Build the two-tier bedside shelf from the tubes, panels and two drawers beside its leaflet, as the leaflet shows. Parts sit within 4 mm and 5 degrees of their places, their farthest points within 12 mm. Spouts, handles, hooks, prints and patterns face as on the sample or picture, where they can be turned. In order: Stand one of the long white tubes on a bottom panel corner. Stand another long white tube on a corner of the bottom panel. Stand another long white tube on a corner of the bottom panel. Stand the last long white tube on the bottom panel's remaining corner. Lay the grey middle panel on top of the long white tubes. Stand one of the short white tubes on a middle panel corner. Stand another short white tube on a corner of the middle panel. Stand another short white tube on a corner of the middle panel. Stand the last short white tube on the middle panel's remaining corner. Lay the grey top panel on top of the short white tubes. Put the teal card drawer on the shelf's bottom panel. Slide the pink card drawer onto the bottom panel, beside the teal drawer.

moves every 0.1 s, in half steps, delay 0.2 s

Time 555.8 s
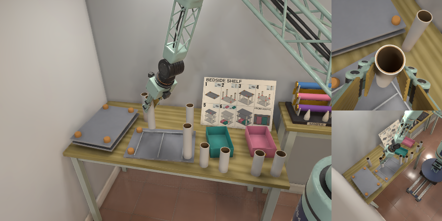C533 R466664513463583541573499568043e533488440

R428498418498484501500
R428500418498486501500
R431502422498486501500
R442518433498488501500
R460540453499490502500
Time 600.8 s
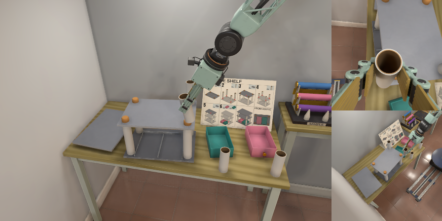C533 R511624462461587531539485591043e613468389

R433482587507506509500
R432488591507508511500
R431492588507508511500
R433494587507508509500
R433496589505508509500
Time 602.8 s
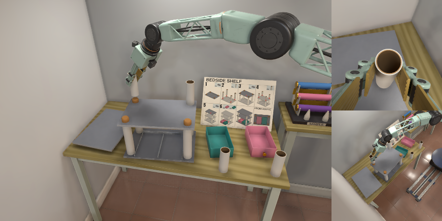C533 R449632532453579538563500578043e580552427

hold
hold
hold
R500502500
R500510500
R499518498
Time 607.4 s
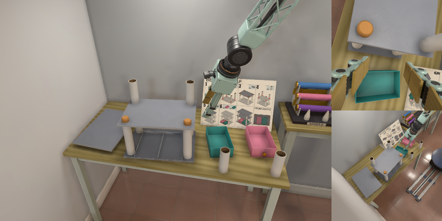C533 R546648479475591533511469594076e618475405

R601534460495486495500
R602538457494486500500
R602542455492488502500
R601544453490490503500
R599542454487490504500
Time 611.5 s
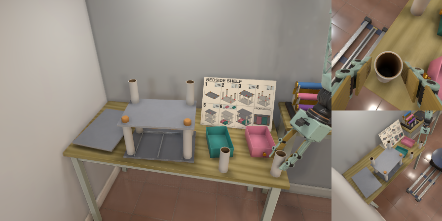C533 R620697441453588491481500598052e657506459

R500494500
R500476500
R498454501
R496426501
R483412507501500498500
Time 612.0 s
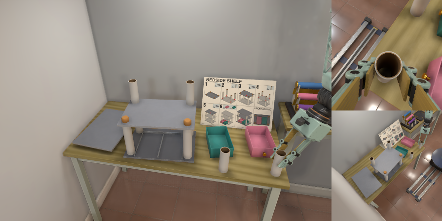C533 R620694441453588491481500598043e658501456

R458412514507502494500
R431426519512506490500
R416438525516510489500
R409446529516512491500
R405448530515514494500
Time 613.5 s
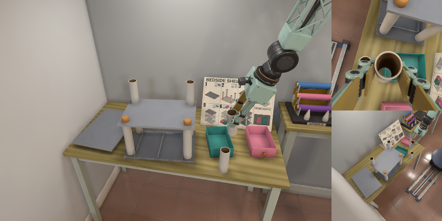C533 R561646460467591526520480596043e627465400

R406444534497526513500
R413446537494526514500
R416450534492526515500
R413452532490526517500
R414460528490524517500
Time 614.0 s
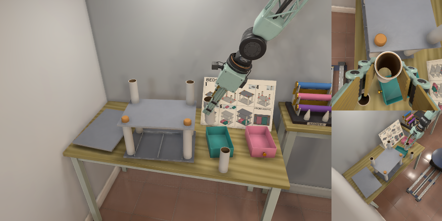C533 R537633467467589531545486588043e621465395

R427490522492520515500
R447522517495516512500
R470538510498508509500
R490534503500502506500
R502518499
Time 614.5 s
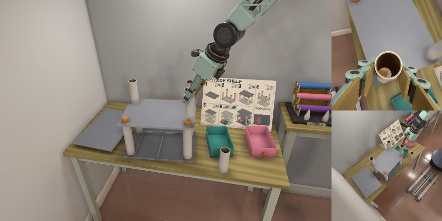C533 R518630474464588530562499579043e614472397

hold
R502502499
hold
R502502499
R499510498
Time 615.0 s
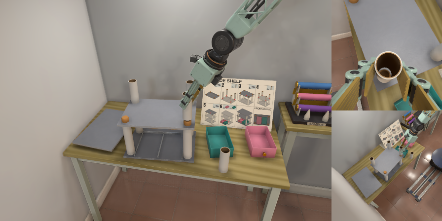C533 R518633474462587530562500579043e614473398

R501520498
R499526498
R500522500
R500522500
R502528499
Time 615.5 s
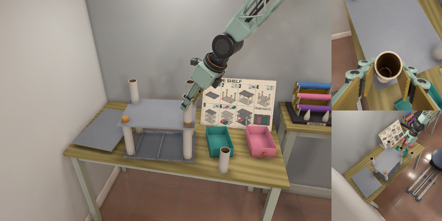C533 R518637473462587530562500579043e612475400

R502534499
R500530500
R500520500
hold
hold
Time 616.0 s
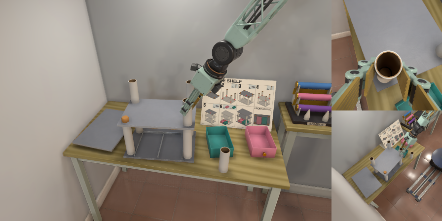C533 R518643473461587530562500579043e610478401

hold
R502504499499500498533
R502500499
hold
R501498498
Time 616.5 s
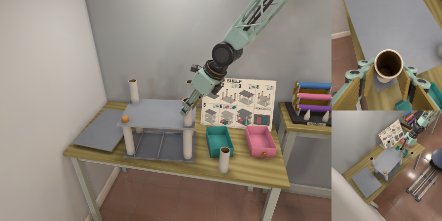C533 R518643473462587530562500579043e610478401

R507484494
R515468488
R535450476501500502500
R551452465
R567486457502500501500
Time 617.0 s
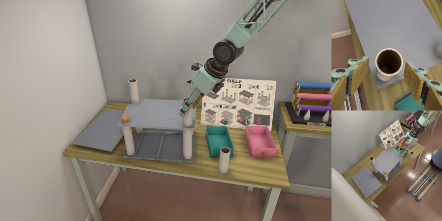C533 R520639471462587530562500579076e614473398

R573532455503502503500
R573566457503502503500
R572574459503502503500
R570576460503502503500
R568578461
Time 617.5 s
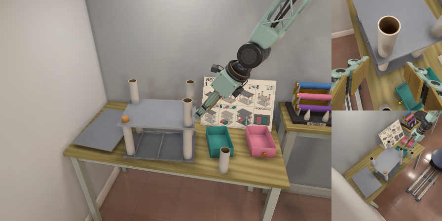C533 R538642460458584534563500578076e618469396

R568576461501502502500
R568576461501502502500
R570578460502502501500
R568574462
R559566467500502500500
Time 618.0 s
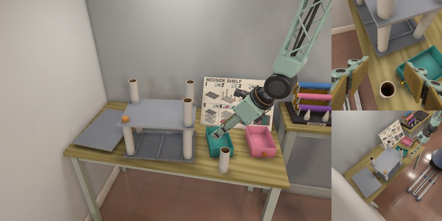C533 R556663449456582537564500577076e611479404

R550558472500502500500
R537542477
R525526485
R511512495
hold
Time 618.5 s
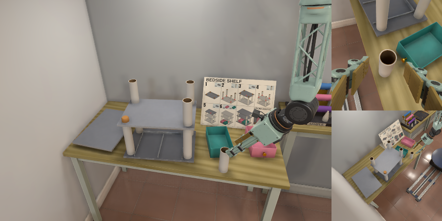C533 R570678442455581538565500576076e605491412

R500502500
hold
R498502501
R493512506
R485528512
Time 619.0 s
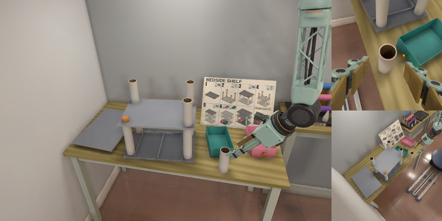C533 R571678441455581538565500576076e604492413

R473548522
R466562528
R465564530
R468556527
R476540519
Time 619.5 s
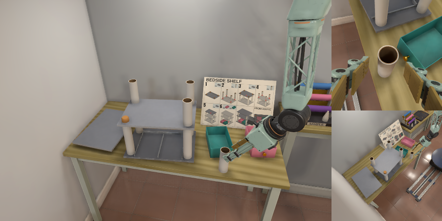C533 R564691447456581538565500576076e598504418

R485526512
R493512506
hold
hold
hold
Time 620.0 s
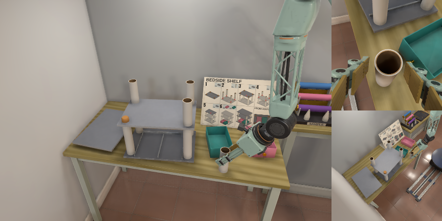C533 R560698450456581538565500576076e595511420

hold
R500500500501502502466
hold
R500500500500500500500
hold
hold
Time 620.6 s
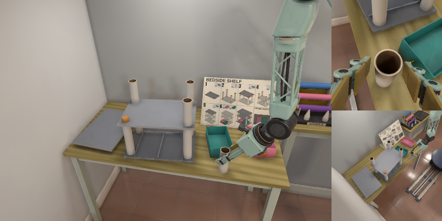C533 R560698450455581538565500576056e595511420

hold
R500496500
R500482500
R499462498
R496436499
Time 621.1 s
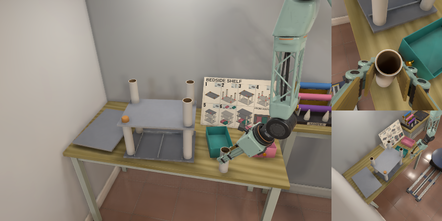C533 R560697450455581538565500576043e596510420

R487416497500498500500
R467408494500496500500
R444414493499494498500
R423428492499492498500
R413438493500492500500
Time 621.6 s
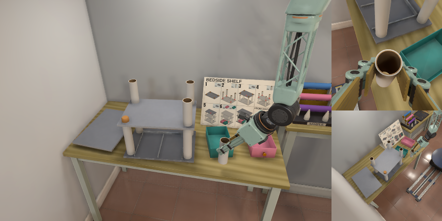C533 R555678449454581537564500577043e603490409

R407442494501492502500
R406442497501490502500
R407442501501492502500
R405444503501492502500
R407444507501492502500
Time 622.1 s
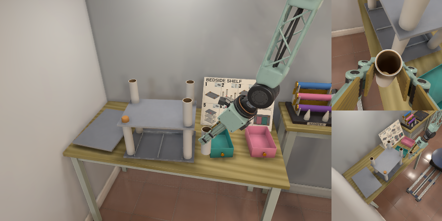C533 R532661448453581534558499582043e603480396

R408444513501494502500
R408444519
R409446523501496502500
R409448531501496504500
R411450537
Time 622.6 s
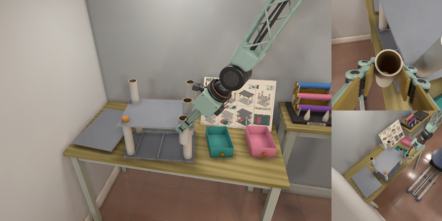C533 R507647451452582531554499584043e602478391

R411452539501498504500
R416456542
R415458544
R409460546
R409466548
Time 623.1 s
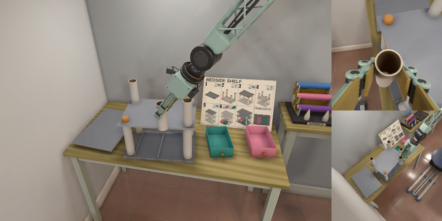C533 R484634462451582530552500585043e598484392

R409470552
R409474552
R406478551
R405486553
R409498552
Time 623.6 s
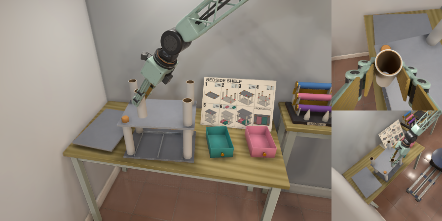C533 R460625475452582529552500585043e588499398

R429524542
R452548528
R475550515
R491540507
R500520500
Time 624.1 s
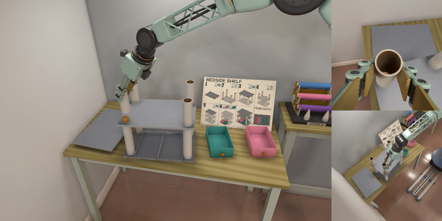C533 R442629485452582529552500585043e577519403

hold
R500502500
hold
hold
hold
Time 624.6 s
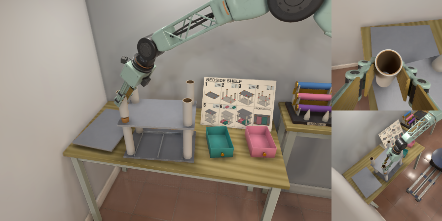C533 R441633486450581531552500585043e577520403

R500508500
R500518500
R500524500
R500520500
R500518500
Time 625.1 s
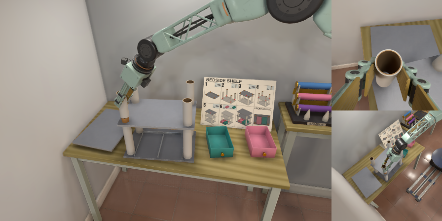C533 R441636486450581531552500585043e577521404

R500522500
R502528499
R502532499
R502532499
R501528498
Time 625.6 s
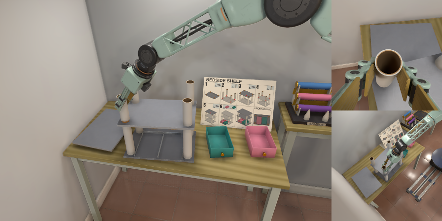C533 R441640486449581531552500585043e576523404

R502522499
R502520499499498498500
hold
hold
R500504500499500498521
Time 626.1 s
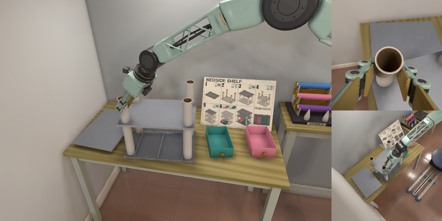C533 R441644486449580531552500586043e576525405

R500500500
hold
R501496498
R511486493
R520470488
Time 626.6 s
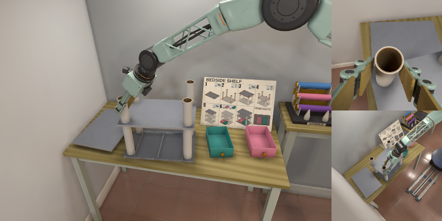C533 R441644486450581531552500586064e575525404

R534446480501500502500
R544434473501498502500
R549440468502496506500
R547456466501496512500
R541474468503498512500
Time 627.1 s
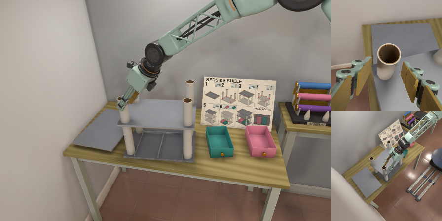C533 R449632481447579531551500586064e584506400

R534482474507500509500
R525496477508500506500
R521502478508500506500
R523500479510502506500
R525502479511502503500
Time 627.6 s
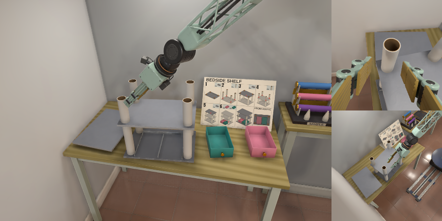C533 R458627473439571536550500587064e590493395

R526512482512504499500
R524516483514506498500
R524516481514506498500
R527522476517508495500
R527538472524510489500
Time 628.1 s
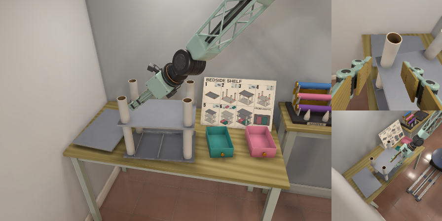C533 R464628467438564545553491585064e590490389

R530552465529514484500
R530568465533516478500
R530580467536516471500
R526586472536516465500
R523588477535516461500
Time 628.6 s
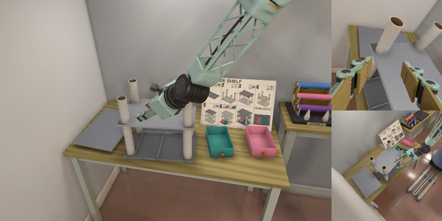C533 R472640459450558564557466575064e577499377

R519590480533514460500
R516592483530514459500
R515592486528516459500
R513594488526518460500
R512594490522518461500
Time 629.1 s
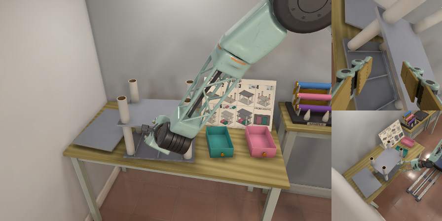C533 R478665454481549585543426552064e558526365

R511588493519518464500
R511584493514516467500
R511580493510516470500
R509576495509516473500
R507576496506518476500
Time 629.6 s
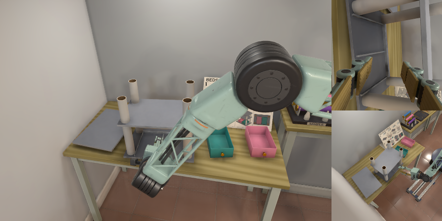C533 R481686452508539592524410537064e546564360

R510570497503518481500
R508554498501512487500
R504534499500506492500
R502516499
hold
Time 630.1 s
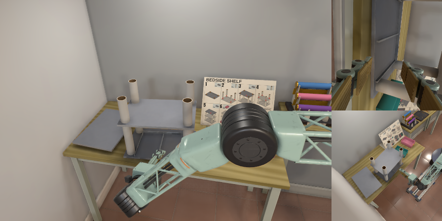C533 R483703451530535589511406533064e544596359

hold
hold
hold
hold
R499498502
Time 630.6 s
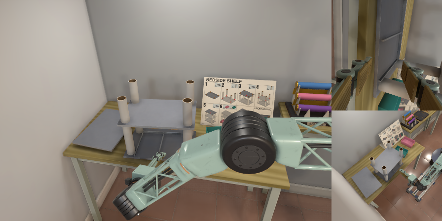C533 R483704451530534589511406533064e544596359

hold
R498500501
hold
hold
hold
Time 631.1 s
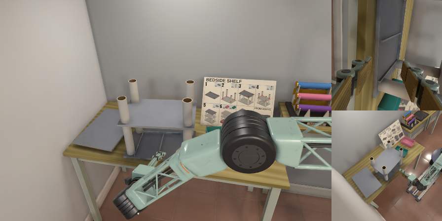C533 R483704451530534589511406533064e544596359

B503500500
B509500500
B517500500
B526500500
B534500500
R498500501500502500500 B541499500
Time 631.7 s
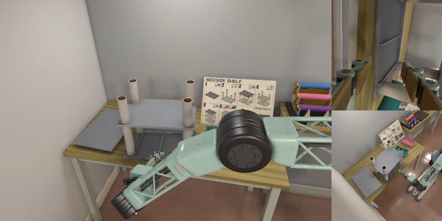C533 R478704452529534589511406533064e538596360

B548499500
B554500500
R500502500 B559500500
B562499500
B565499500
